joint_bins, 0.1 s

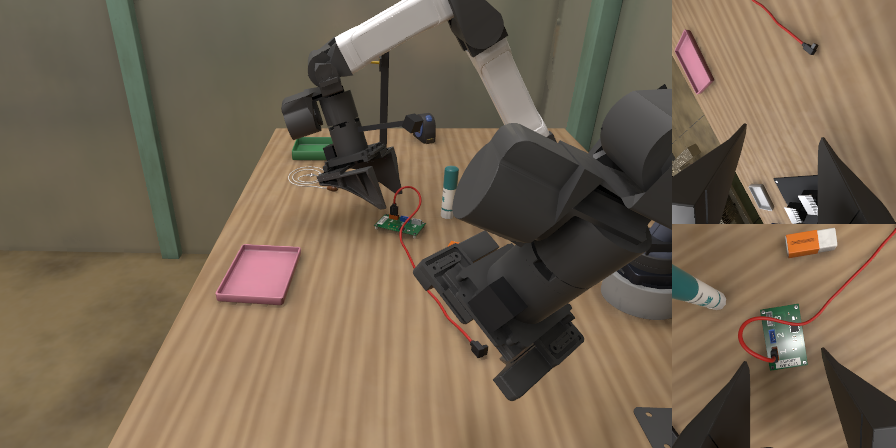R joints 6 32 86 80 76 27, 349 -207 58, -31 21 -93, 39 92 7, 75. L joints 1 -31 133 52 71 50, 268 210 125, 42 -33 -85, -59 61 -53, 75. Camera 379 618 455, 7 -87 -48, -100 -7 -2

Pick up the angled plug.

128 129 128 128 128 128 255 135 132 125 129 131 121 162
